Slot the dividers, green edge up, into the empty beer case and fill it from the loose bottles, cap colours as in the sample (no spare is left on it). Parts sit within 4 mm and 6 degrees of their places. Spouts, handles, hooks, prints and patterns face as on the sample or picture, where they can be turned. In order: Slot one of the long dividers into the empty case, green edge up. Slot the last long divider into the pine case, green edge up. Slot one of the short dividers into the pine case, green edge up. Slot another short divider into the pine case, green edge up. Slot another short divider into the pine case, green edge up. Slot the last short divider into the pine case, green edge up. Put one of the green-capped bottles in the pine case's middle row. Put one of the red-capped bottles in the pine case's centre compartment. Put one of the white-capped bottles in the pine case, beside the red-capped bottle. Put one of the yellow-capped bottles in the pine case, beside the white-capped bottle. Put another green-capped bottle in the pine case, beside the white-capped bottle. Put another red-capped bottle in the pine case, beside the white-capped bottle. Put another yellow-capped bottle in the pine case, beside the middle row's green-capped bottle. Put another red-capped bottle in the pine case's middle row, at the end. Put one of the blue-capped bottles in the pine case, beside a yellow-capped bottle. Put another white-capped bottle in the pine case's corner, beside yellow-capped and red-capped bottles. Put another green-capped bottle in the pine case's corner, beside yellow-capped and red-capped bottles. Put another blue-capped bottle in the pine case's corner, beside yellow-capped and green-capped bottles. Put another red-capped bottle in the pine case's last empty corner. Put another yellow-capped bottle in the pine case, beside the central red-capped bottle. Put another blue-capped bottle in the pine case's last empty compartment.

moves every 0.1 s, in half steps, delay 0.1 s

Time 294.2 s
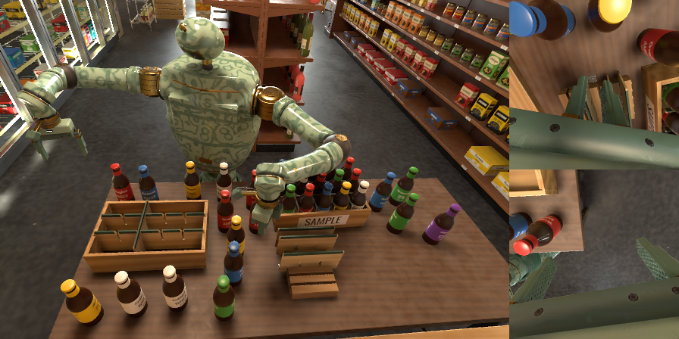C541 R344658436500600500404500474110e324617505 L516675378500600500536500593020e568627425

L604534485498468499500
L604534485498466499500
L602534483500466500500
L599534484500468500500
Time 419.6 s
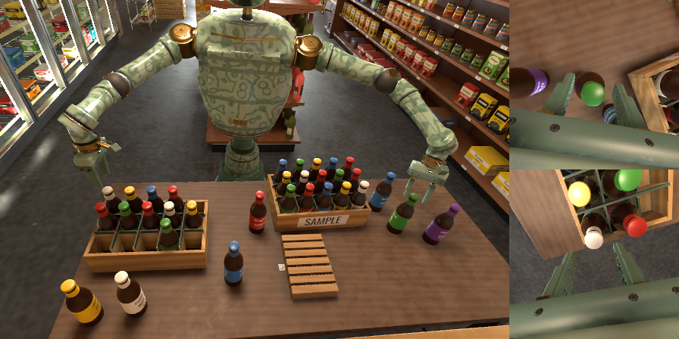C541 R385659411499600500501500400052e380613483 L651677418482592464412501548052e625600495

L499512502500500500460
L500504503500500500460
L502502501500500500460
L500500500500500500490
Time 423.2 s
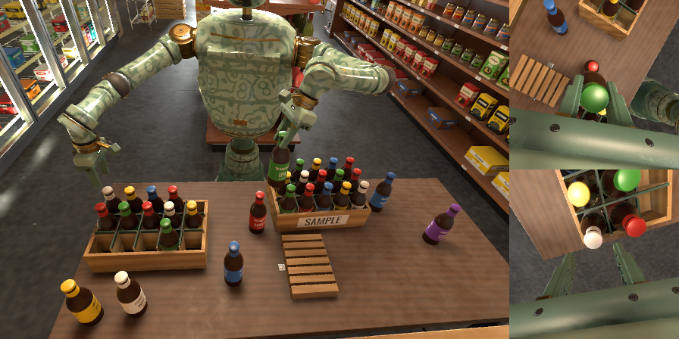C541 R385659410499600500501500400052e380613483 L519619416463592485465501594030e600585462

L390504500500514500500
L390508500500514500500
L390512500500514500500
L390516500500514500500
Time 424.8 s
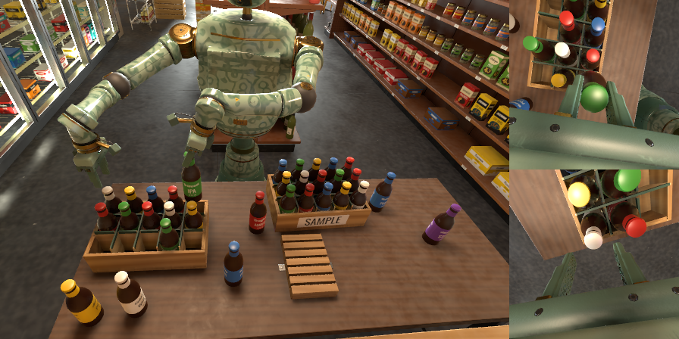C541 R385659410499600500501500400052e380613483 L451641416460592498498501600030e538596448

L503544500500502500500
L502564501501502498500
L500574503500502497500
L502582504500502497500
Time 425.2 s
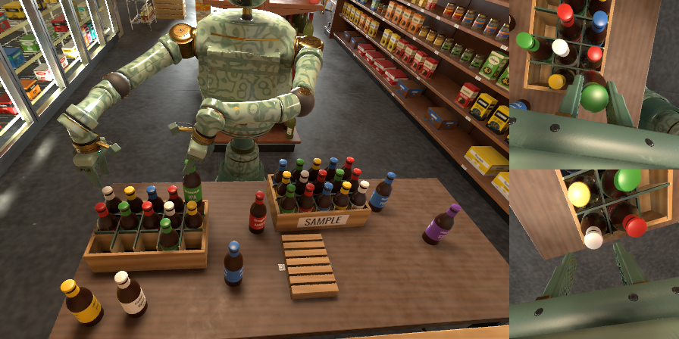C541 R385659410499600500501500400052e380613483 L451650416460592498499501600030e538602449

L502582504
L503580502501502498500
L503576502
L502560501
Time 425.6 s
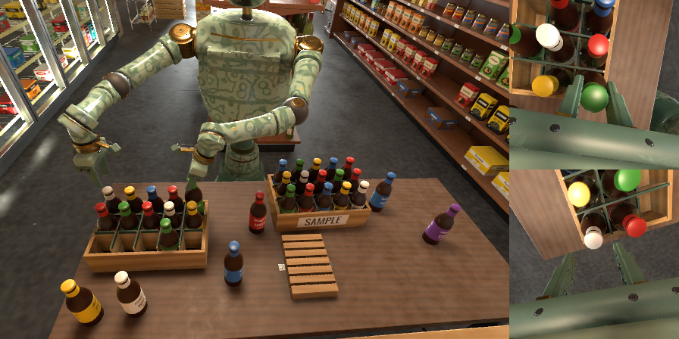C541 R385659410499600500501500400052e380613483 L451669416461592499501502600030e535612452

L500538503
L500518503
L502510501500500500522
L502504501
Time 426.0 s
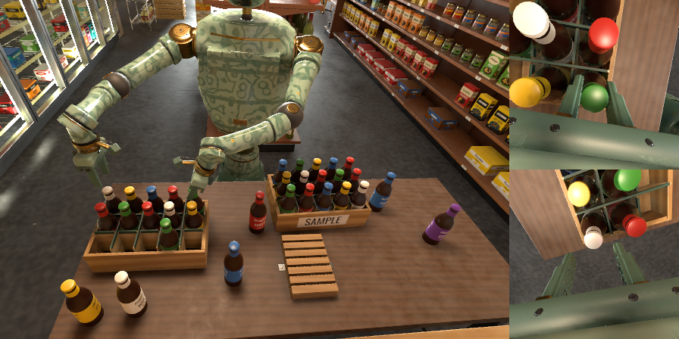C541 R385659410499600500501500400052e380613483 L451679416462592499501502600030e533617455

hold
hold
hold
hold
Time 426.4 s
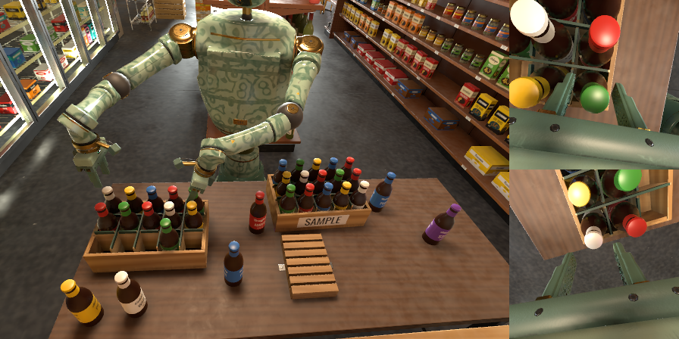C541 R385659411499600500501500400052e380613483 L451680416461592499501501600052e533617455

L502482501e505484491
L502462501
L500444500
L499434502
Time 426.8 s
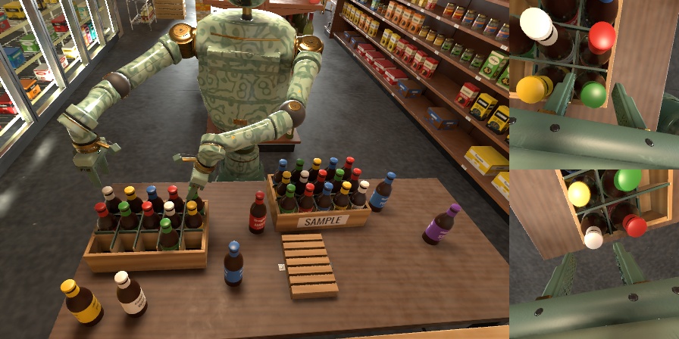C541 R385659411499600500501500400052e380613483 L451674416461592499501502600052e534614453

L499440502
L502456501
L502478501
hold
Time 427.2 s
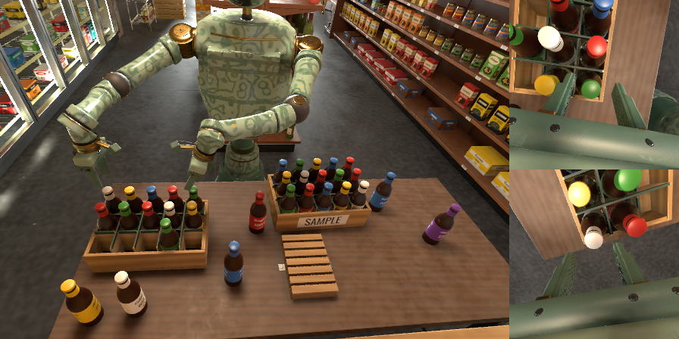C541 R385659411499600500501500400052e380613483 L451663416461592499501502600052e536608451

hold
B500501501
L502498501 B500506508
B501516520
B502529534
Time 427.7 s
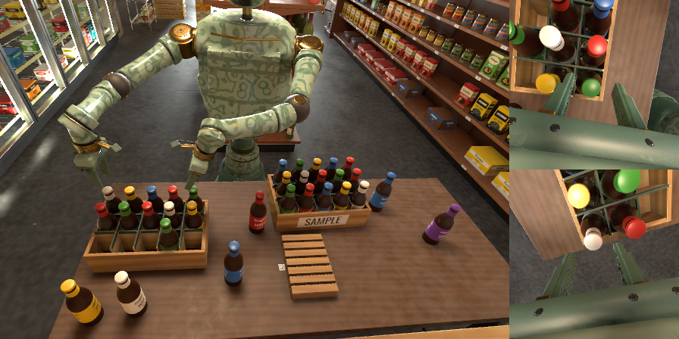C541 R388660409499600500503500400052e385613480 L454663415462592498500502600052e542608452

B502540547
B502548558
B501554566
B501558570
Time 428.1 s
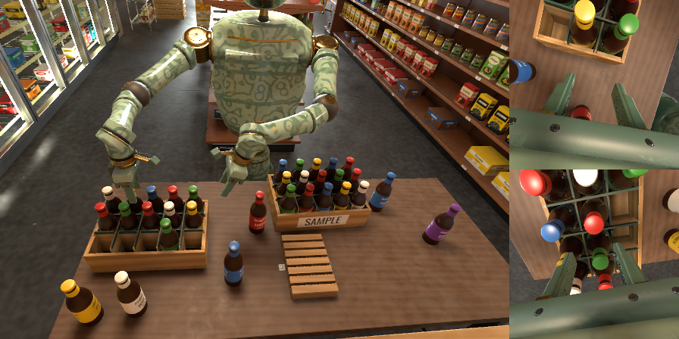C541 R422660394499600500516500401052e407613465 L487663409462592494487501599052e566608456

B501559572
B501558570
B501555566
B501549559
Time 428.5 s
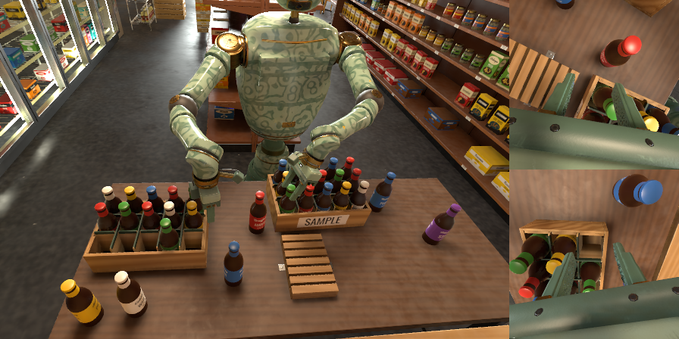C541 R481659380499600500537500407052e451613447 L541663409464592486466501594052e608608472

B501540549
B501529536
L493500499 B501518522
B501507509
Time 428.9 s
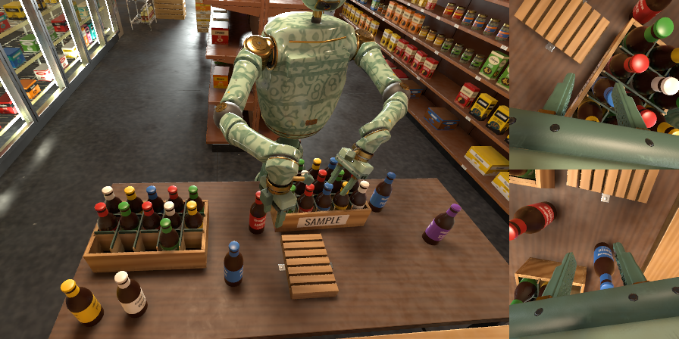C541 R523659379499600499550500414052e483613440 L579663416466592480452501588052e635608488

hold
hold
hold
hold
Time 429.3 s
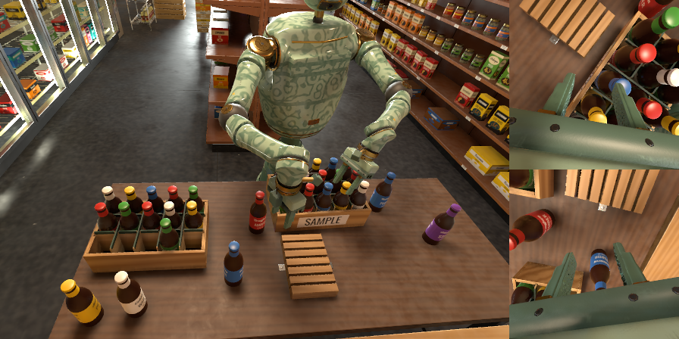C541 R526660378499600499552500414052e486613439 L581663417467592480451501587052e637608490

hold
hold
R503500502 L502498504
R523500516500506497500 L521496519501500498500
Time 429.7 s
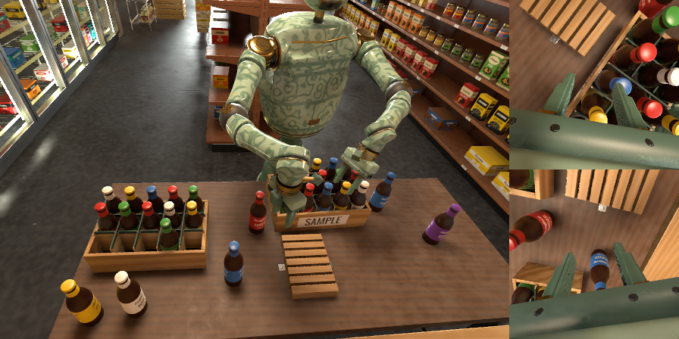C541 R527659379499600499552500414052e487613439 L581663417467592480451501587052e637608490

R549502531498514496500 L544492535504500495500
R575504544495518493500 L565488551503500492500
R590506553496522492500 L579486562505500491500
R595506557497524490500 L585486567506500492500
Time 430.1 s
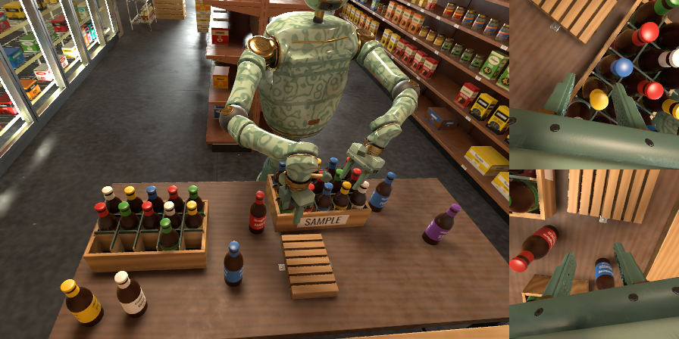C541 R537660384502600497544497410052e487615440 L590662423470594481450502587052e647607494

R597506558497524490500 L587486568506500492500
R597506558497524490500 L587486568507502491500
R596506555499526489500 L587486568507502491500
R594506556499524489500 L585484569507500491500
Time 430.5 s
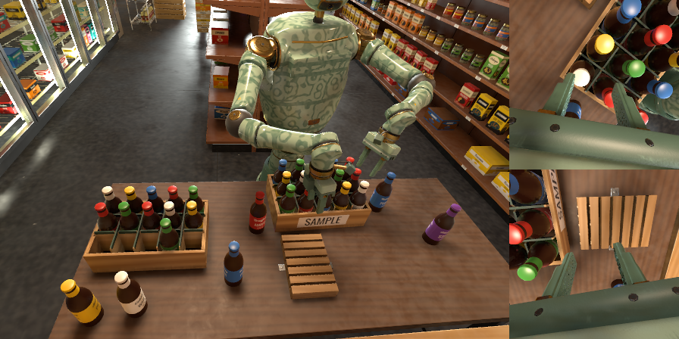C541 R560662399509599493524491403052e495619440 L611658440477596486451501587052e669603507

R595506557499524489500 L585484569507500491500
R595506557499524489500e553522506 L585486567507500491500
R595506557499524489500 L585486567507500491500
R596506555500524487500 L587484568506500489500
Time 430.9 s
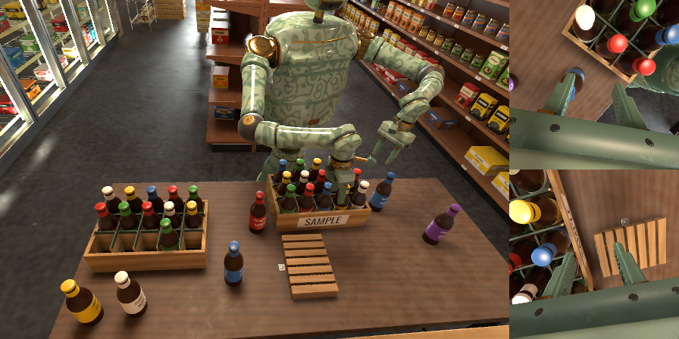C541 R579663409515598490507489401052e503622440 L627656453483598489450501587052e678600518

R596504555500524487500 L585484569506500489500
R595506557500524487500 L585484567507500491500
R594506556500522487500 L585486567507502491500
R594506556501522488500 L587486568507502491500
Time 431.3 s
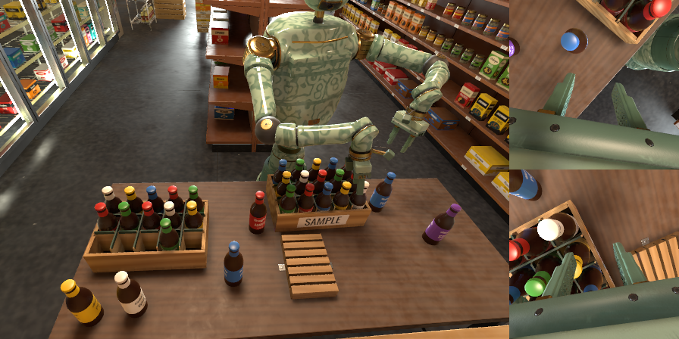C541 R603665423523596486486489402052e521625444 L648652469490599494450501587052e689595538

R595504557503524487500 L587484568507500491500
R595506557501524486500 L587484568507500491500
R595506557501522486500 L583484565506500489500
R595506557503522487500 L569486554505500491500
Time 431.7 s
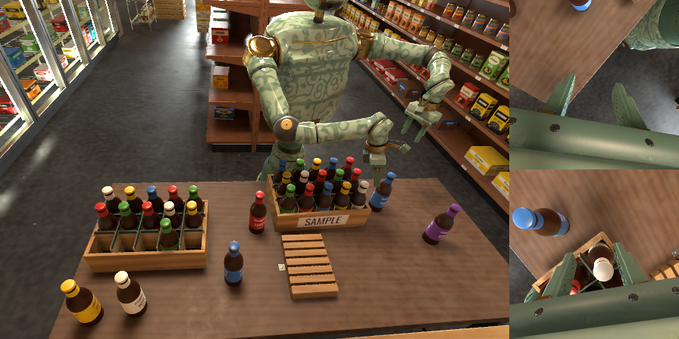C541 R621666434529594483470493405052e533627449 L664649482496600498450500587052e692592551

R591504556503522487500 L552490541
R577504545501518488500 L528496522502500497500
R555504533500514490500
R528502517
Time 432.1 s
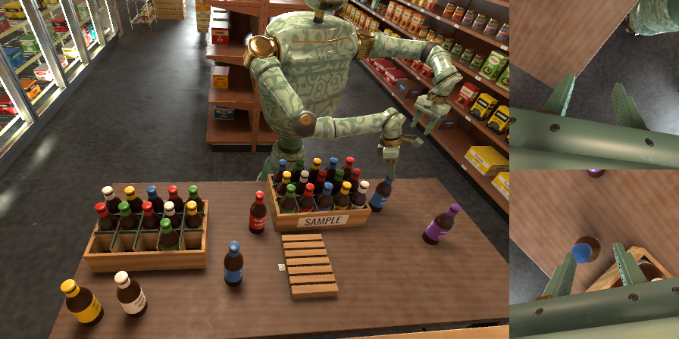C541 R641667446534592480455498411052e549626458 L675647491500600500450500587052e693591561

R508500503
R500498500501500498500
hold
R499504502
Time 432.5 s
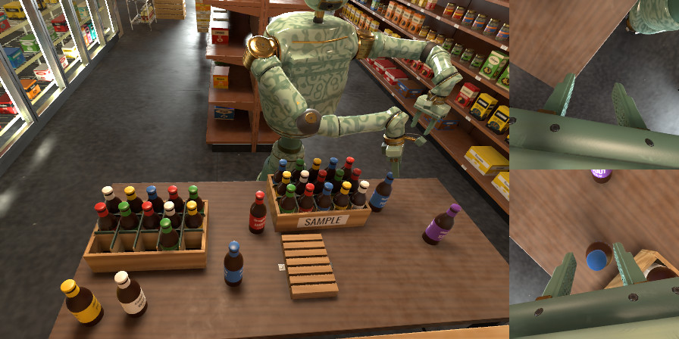C541 R644667448536591479452499412052e552626461 L675647491500600500450500587052e693591561

R500524500
R500546500
R500554500
R499552502
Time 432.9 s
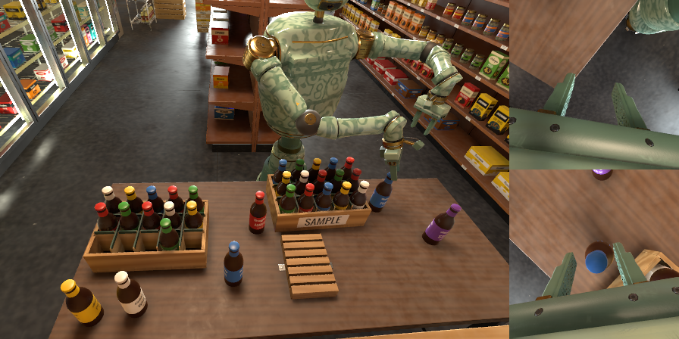C541 R645672448536591480452500412052e552627462 L675647491500600500450500587052e693591561

R497534500
R497512500500500500460
R500502500500500500460
R500502500500500500460
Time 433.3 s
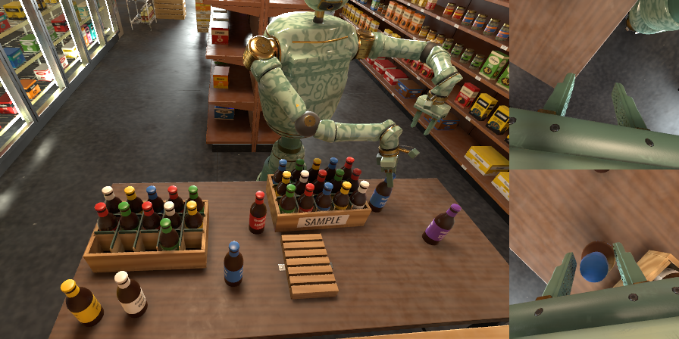C541 R645680448536591480452500412035e552630464 L675647491500600500450500587052e693591561

R500502500500500500490
R500496500500500500490
R500474500500500500490 L500498500
R500444500
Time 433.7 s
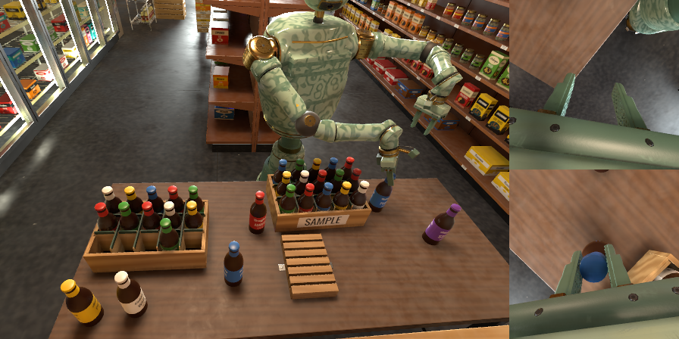C541 R645679448536591480452500412030e552629464 L675647491500600500450500587052e693591561

R499412502498502499500
R494390501500504497500
R490384497500506497500
R482386491498506499500
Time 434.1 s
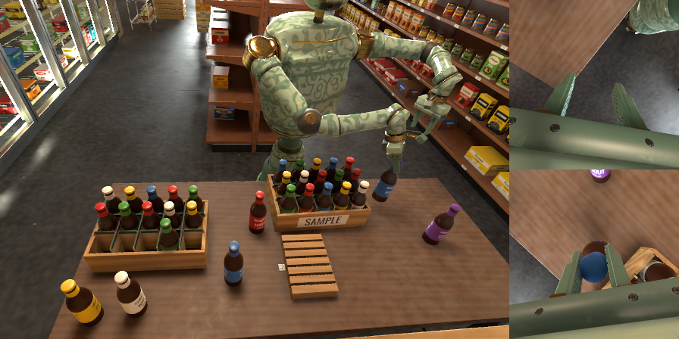C541 R643661448535591480450500413030e552625461 L675647491500600500450500587052e693591561

R471390488498506499500
R461394485498508496500
R452398483498508496500
R448400482498506499500
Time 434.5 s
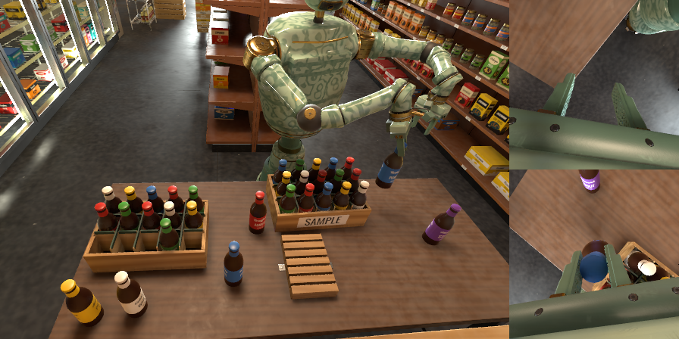C541 R636639445534591477445500416030e550618455 L675647491500600500450500587052e693591561

R440406479498506499500
R431416474498506499500
R418438469498508499500
R405458466498508499500
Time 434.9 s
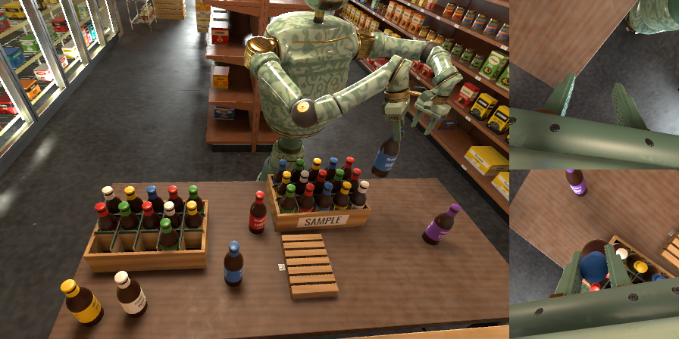C541 R620621439533591476441500420030e539607443 L676647491500600500450500587052e693591561

R399478464498506499500
R397490463498506499500e407504470
R397494463500506500500e405510479
R397494463500508500500
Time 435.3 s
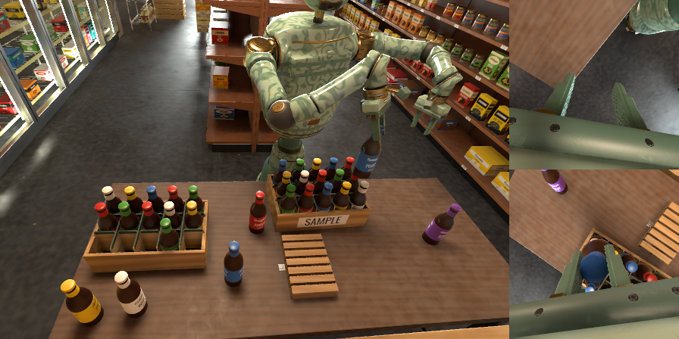C541 R601619432532591474437500422030e524606437 L675647491500600500450500587052e693591561

R396496464500508500500
R395496466500506500500e402506499
R394494463498506499500e404510506
R396494461498508499500e405508512
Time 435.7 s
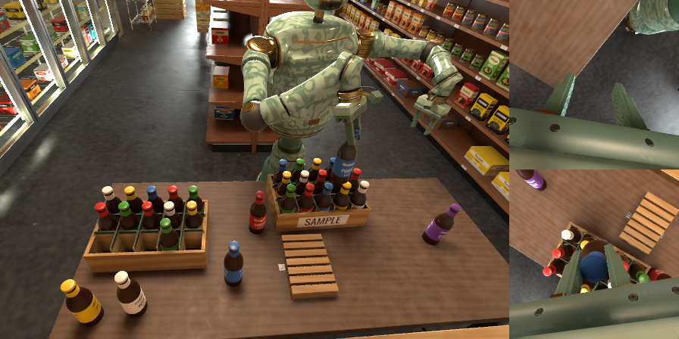C541 R579619424531591473434501425030e503608435 L675647491500600500450500587052e693591561

R396496464499508502500e408504517
R396494464499506502500
R396494464500506500500
R394494463498508499500e417504534
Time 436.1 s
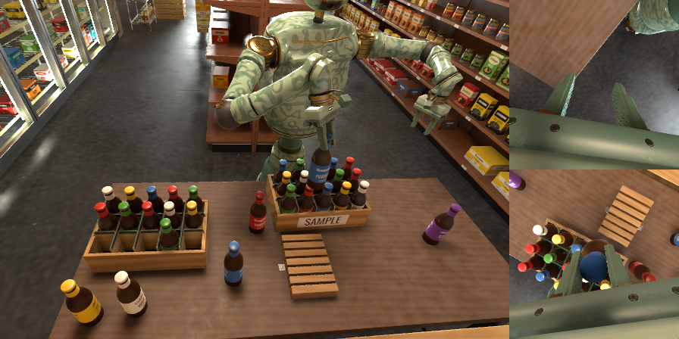C541 R557619415530591472430501429030e483609439 L675647491500600500450500587052e693591561

R394496463497508500500
R396498464499506502500
R396500464499506502500e435500541
R398502465500508500500
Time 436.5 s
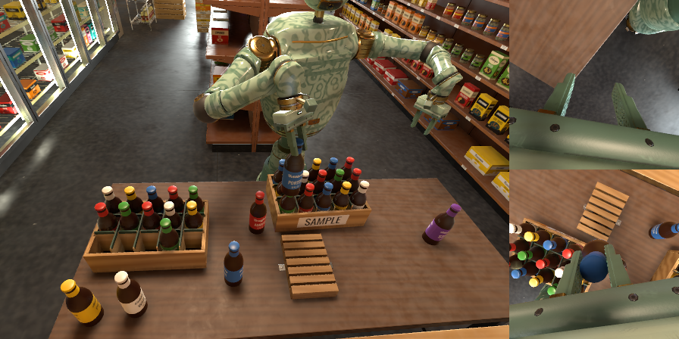C541 R534619407528591470426501432030e465610447 L675647491500600500450500587052e693590561

R399504464500508500500
R399506464499506502500e454498540
R398508465500508503500e460502538
R399510467500508503500e466500534
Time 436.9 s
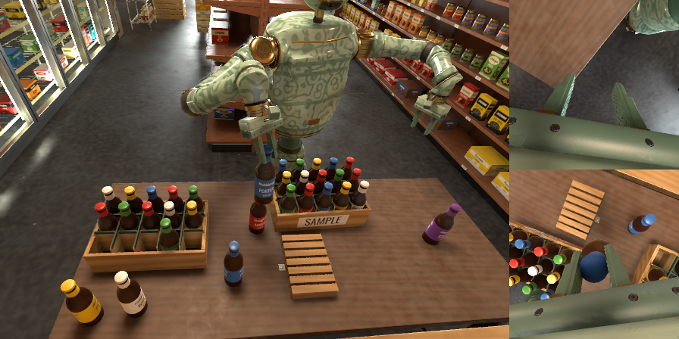C541 R512622398527591469423501436030e453610457 L675647491500600500450500587052e693590561

R399512467499506502500e472504532
R399514467500506500500e480506525
R399514467502508501500e489508517
R400514465500508500500
